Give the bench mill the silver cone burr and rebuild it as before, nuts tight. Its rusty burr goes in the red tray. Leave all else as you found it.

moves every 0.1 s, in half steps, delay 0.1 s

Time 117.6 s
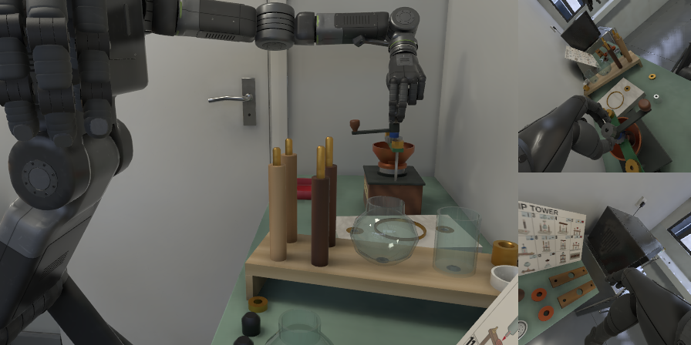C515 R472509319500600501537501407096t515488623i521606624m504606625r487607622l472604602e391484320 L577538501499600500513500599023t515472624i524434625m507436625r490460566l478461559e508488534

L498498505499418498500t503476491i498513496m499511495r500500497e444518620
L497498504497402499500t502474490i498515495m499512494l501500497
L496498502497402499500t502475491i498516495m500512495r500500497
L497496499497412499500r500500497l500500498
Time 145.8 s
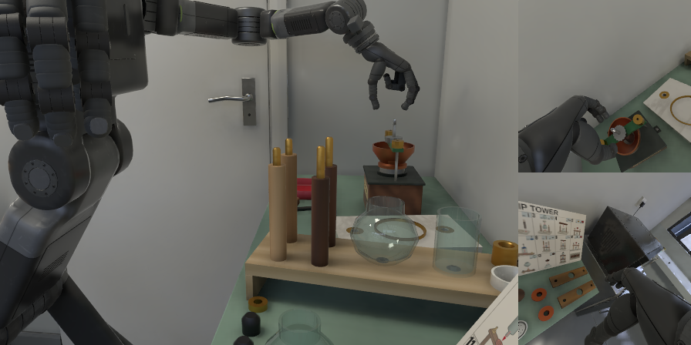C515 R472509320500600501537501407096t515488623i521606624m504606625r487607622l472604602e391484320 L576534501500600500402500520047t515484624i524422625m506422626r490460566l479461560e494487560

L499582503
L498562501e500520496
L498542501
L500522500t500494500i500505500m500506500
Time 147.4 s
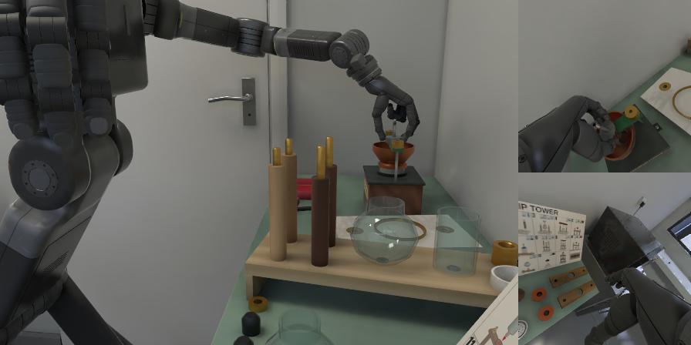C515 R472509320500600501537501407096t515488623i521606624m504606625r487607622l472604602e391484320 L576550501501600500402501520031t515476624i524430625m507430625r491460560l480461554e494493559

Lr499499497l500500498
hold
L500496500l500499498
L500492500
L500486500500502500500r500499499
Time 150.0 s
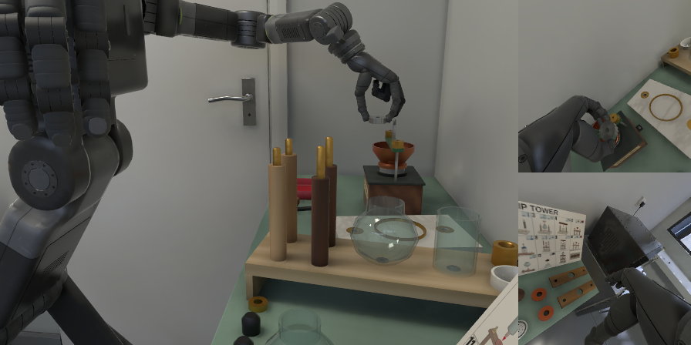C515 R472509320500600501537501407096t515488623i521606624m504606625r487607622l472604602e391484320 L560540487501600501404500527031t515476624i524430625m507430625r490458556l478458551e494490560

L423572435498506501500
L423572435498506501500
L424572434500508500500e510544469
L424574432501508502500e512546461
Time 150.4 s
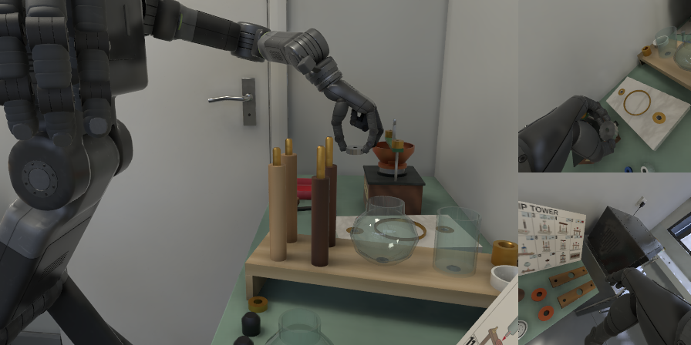C515 R472509320500600501537501407096t515488623i521606624m504606625r487607622l472604602e391484320 L545554474501600500405501531031t515476624i524430625m507430625r490458556l478458551e495499556

L424572434500508500500e511548457
L423572435500508500500
L423572435500508500500
L425570436500506500500
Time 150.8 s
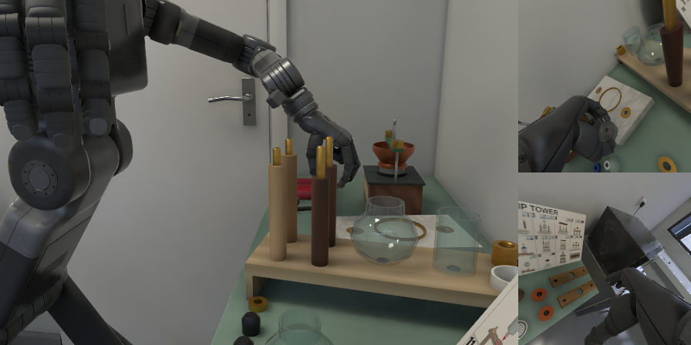C515 R472509320500600501537501407096t515488623i521606624m504606625r487607622l472604602e391484320 L531568461501600500407500536031t515476624i524430625m507430625r490458556l478458551e497509547

L425572436500506500500
L428570437498506501500e494558441
L431568442500506500500e492554442
L453560462500506500500
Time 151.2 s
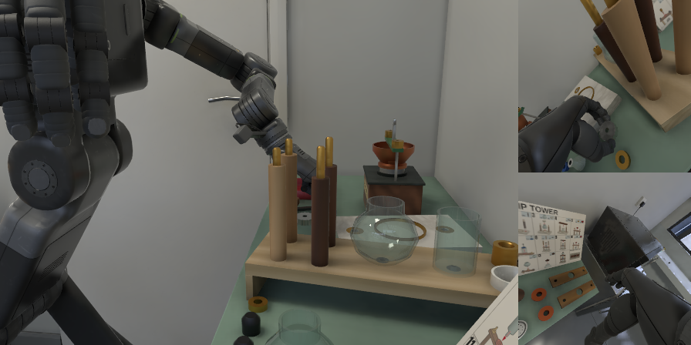C515 R472509320500600501537501407096t515488623i521606624m504606625r487607622l472604602e391483320 L517582449500600500408500540031t515476624i524430625m507430625r490458556l478458551e496520536

L476552483
L495538498
L498524501
hold
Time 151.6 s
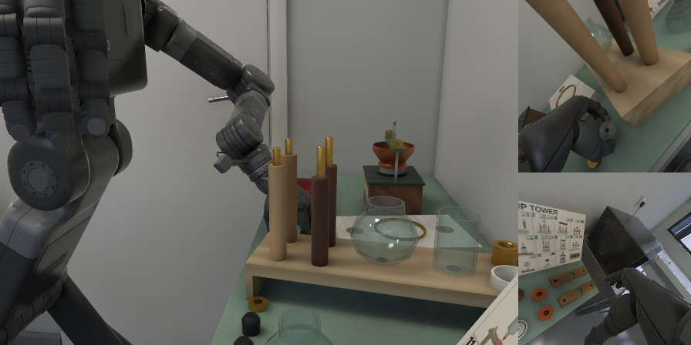C515 R472509320500600501537501407096t515488623i521606624m504606625r487607622l472604602e391484320 L512591445500600501409500542031t515476624i524430625m507430625r490458556l478458551e493525533

L500502500
Lt502484497i499508498m499507499r500499500
L501500502
hold
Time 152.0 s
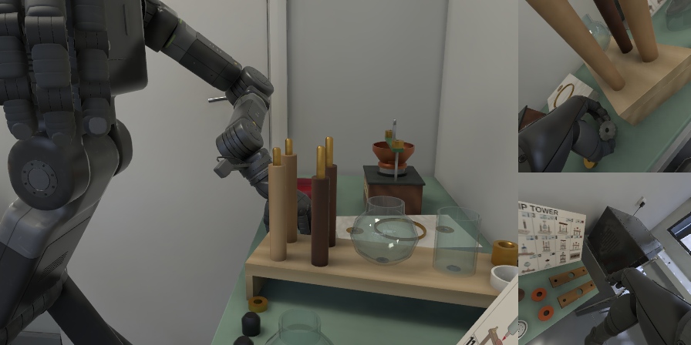C515 R472509320500600501537501407096t515488623i521606624m504606625r487607622l472604602e391484320 L512592445500600500409500542031t515476624i524430625m506430625r490458556l478458551e493525533

Lt501492498i500504499m500503498
L501498502t500500499i500500501m501500499r500501500
Lt500501499i500499500m501499499
Lt500501500i500498500m500498500
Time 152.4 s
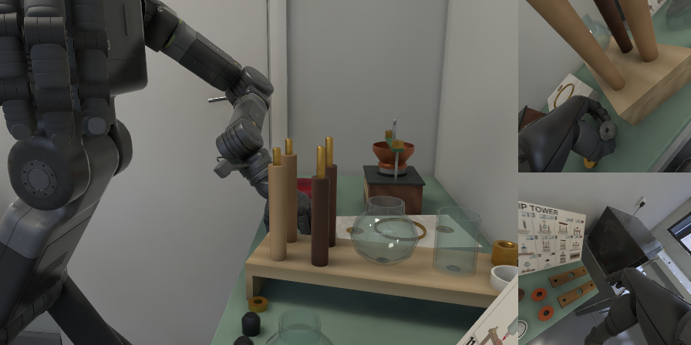C515 R472509320500600501537501407096t515488623i521606624m504606625r487607622l472604602e391484320 L512592445500600500409500542033t515478624i524429626m506430625r490458556l478458551e493525533

Lt500501500i500498499m500498500
Lt500502500i500497500m500497500
Lt500505500i500495500m500494500r500500503l501502502
L501498502m500495500r500501503l501502505
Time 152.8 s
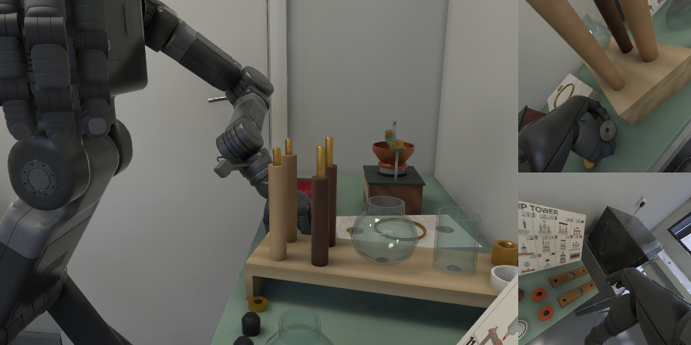C515 R472509320500600501537501407096t515488623i521606624m504606625r487607622l472604602e391484320 L512592445500600500409500542038t515480624i524426625m506427625r490458556l478458551e493525533

Lr500501507l500501504
L501496502l500501503
L501494502l500499503
L501492502t500497500i500503500m500503500r500500504l501501505
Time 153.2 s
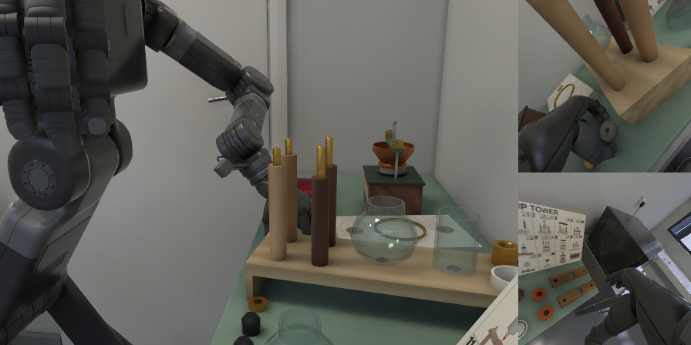C515 R472509320500600501537501407096t515488623i521606624m504606625r487607622l472604602e391484320 L512591445500600500409500542046t515483624i524423625m506423625r490460563l478461555e493525533

L501482502500502500500t500495500i500505500m500505500
L501468502500504500500i500505500
L502438504499512498500t500500501i500501500m500499500e520464515
L508416507499520498500t500496500i499503500m500502500r500500499l500500499e527446525
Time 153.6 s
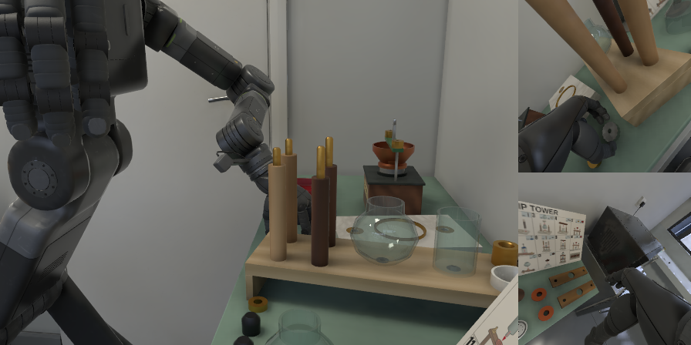C515 R472509320500600501537501407096t515488623i521606624m504606625r487607622l472604602e391484320 L512587445500600500410500543037t515479624i524428625m506427625r490460566l479461560e495522534

L526406527500528500500t500499500i500501500r499500500l500499500e525424548
L546410551500530500500t500496500i500503500e512416572
L566422573500530500500t501490498i500505499m500505499r500500498l500499498e499408587
L573434583499530498500t500500501i500499500m500501500r501500500l500501500e488410587
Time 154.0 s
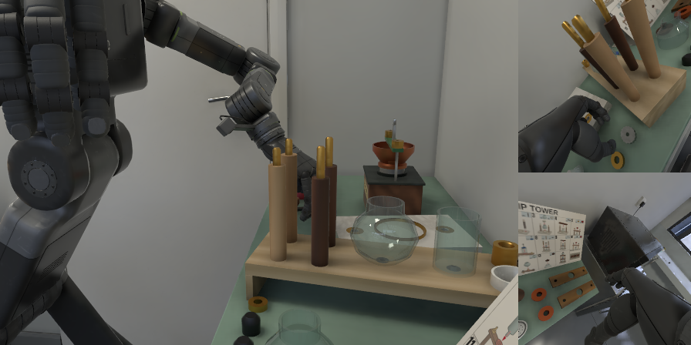C515 R472509319500600501537501407096t515488623i521606624m504606625r487607622l472604602e391483320 L518570451501600500419501558033t515477624i524430625m506429625r490460566l479461560e498507546

L578442585500530500500t500502500i500498500m500499500l500501500
L578444585500530500500r500500501
L578444585500530500500
L578444585499530498500
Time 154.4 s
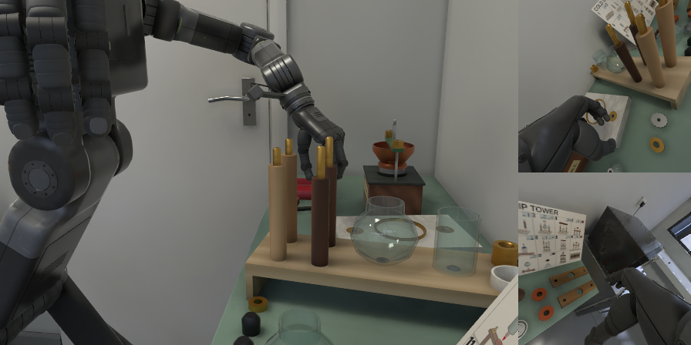C515 R472509320500600501537501407096t515488623i521606624m504606625r487607622l472604602e391484320 L532559466502600500432501573034t515477624i524429625m506429625r490460566l479461559e494492560

L579444587499530498500
L579442587499528498500
L579442587499528498500
L579442587500530500500
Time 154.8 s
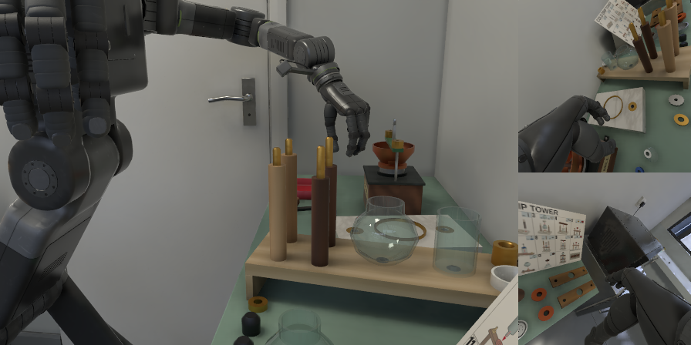C515 R472509320500600501537501407096t515488623i521606624m504606625r487607622l472604602e391484320 L547549482503600499446502584034t515477624i524429625m506428625r490460566l479461559e490483566

L578444585500532500500
L578442585499532498500
L578444585499532498500
L578444585499530498500
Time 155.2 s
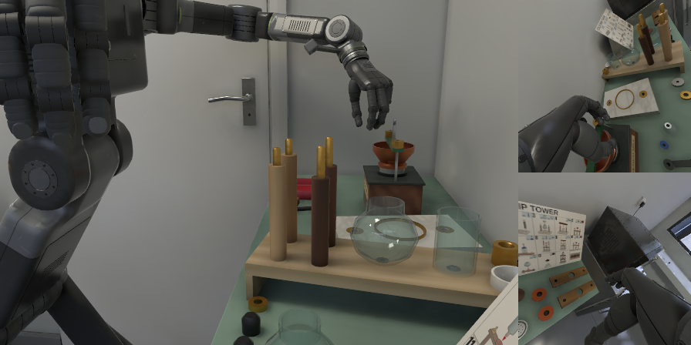C515 R472509320500600501537501407096t515488623i521606624m504606625r487607622l472604602e391484320 L562538498503600498464503593034t515477624i524429625m506428625r490460566l479461559e491483565

L574454580499530498500e545492450
L569464576499530498500e555488434
L552504557499530498500
L531552536501530497500
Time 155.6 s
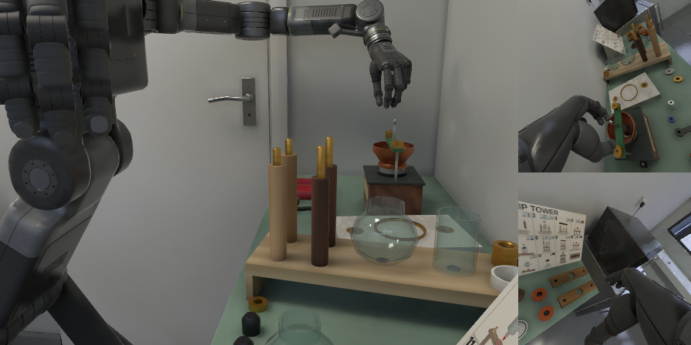C515 R472509320500600500537500407096t515488623i521606624m504606625r487607622l472604602e391484320 L576530513504600496483505599034t515477624i524429625m506428625r490460566l479461559e500482554

L512578516502524499500
L503570507502516499500
L500554504
L499542503
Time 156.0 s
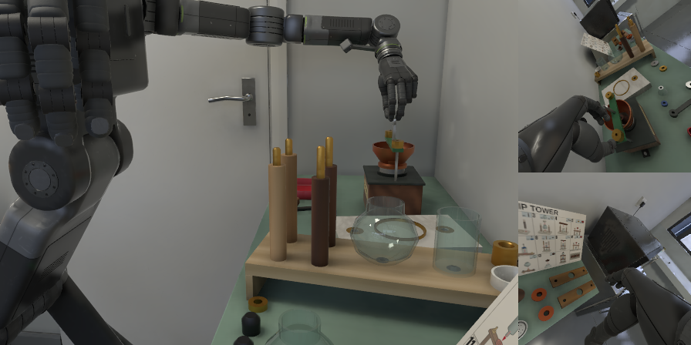C515 R472509320500600501537501407096t515488623i521606624m504606625r487607622l472604602e391484320 L578542516503600495498505600034t515477624i524429625m506428625r490460566l479461559e504488545

L499534503
L498524501
L499514503500500500500
hold
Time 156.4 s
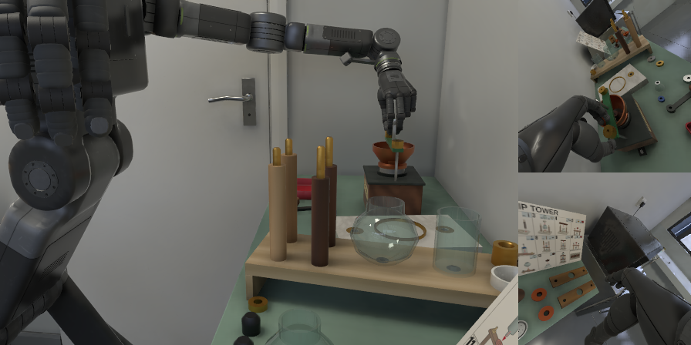C515 R472509320500600501537501407096t515488623i521606624m504606625r487607622l472604602e391484320 L578549516504600496498504600034t515477624i524429625m506428625r490460566l479461559e504491543

hold
L498500501
hold
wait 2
L501498502500502500500t500496500i500504500m500503500
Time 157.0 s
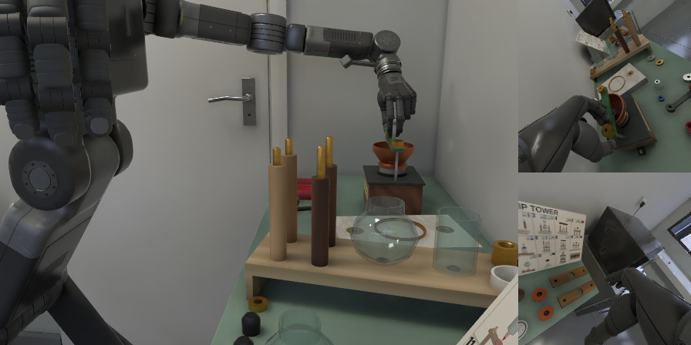C515 R472509320500600501537501407096t515488623i521606624m504606625r487607622l472604602e391484320 L578549516503600496498504600034t515477624i524429625m506428625r490460566l479461559e505491543

L501498502500504500500t500491500i500509500m500509500
L500496500t500497500i500501500m500501500
L498498501500502500500t501488498i499505499m500505499r500500498l500499499
L498498501t500498500i500504500m500503500r500500501l500499500
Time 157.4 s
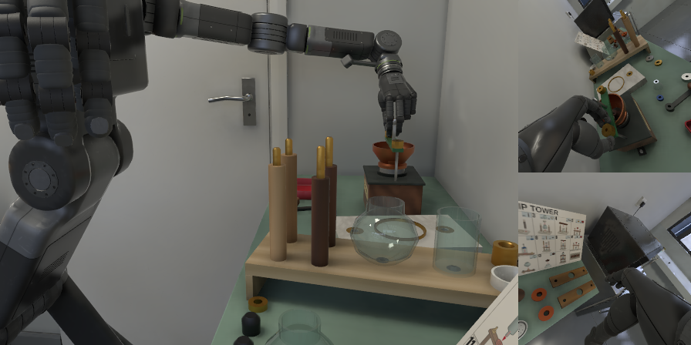C515 R472509320500600501537501407096t515488623i521606624m504606625r487607622l472604602e391484320 L578549516503600496500504600024t515471624i524433625m506433625r490460566l479461559e505491542

L499498503500496500500t500502500i500504500r500500501
L500498500500478500500t500502500i500499500m500499500r500500501
L499498503500454500500t501488497i499502499m500503499r500500499l501500499e458494580
L497498504500432500500t502478493i499508497m499508496r500500497l501500497
